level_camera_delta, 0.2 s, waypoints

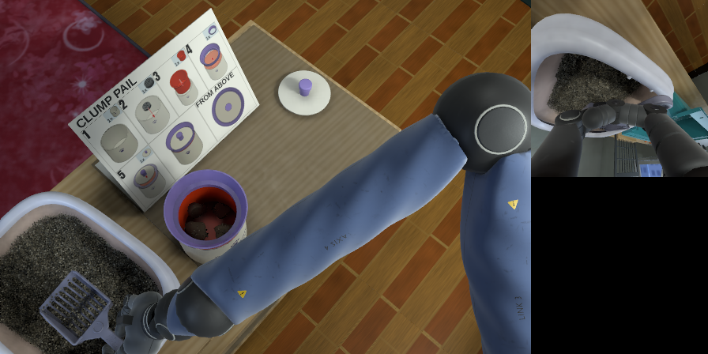R -279 992 106, -57 82 -1, -4 -4 -100, 0, tips 0 -2 164, 15 -26 118, -15 32 178. Base. Camera 1173, 0 92 40, 100 0 0

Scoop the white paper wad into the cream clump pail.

R500500500500500500500t500505498i500500500m500484495 B500500500
